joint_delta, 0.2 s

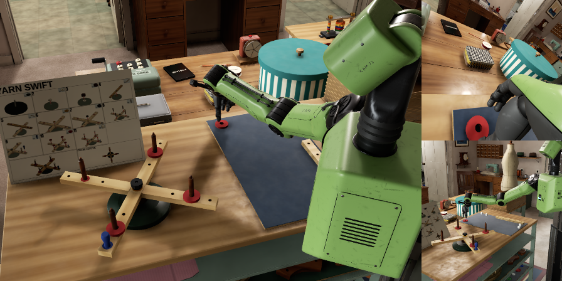R joints 38 44 50 -80 67, 502 -652 65, 0 1 -100, -4 -100 -1, 54, tips 15 12 124, 24 81 126, 6 81 126, -10 40 66. Torso joints 750. Base. Camera 121 625 947, 25 -76 -60, -95 -32 1

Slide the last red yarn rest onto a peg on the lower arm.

R503504512485496501t500500500i500499500m500500500r500500500 T477 B500500500
